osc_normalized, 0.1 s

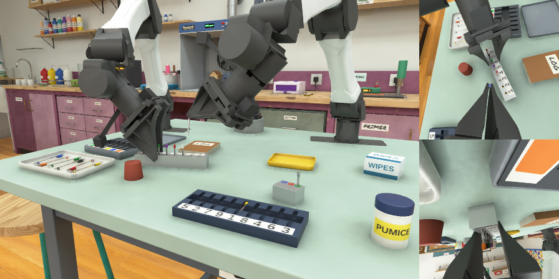R 431 -121 23, -10 70 -71, -99 -15 -1, 30. L 448 -24 121, -4 -69 -73, -89 36 -29, 4. Camera 997 200 205, -92 -32 -23, -32 95 -1

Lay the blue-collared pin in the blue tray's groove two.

[0.000, 0.000, 0.000, 0.000, 0.000, 0.000, 0.47, 0.046, 0.048, -0.009, 0.080, -0.151, -0.088, 1.00]
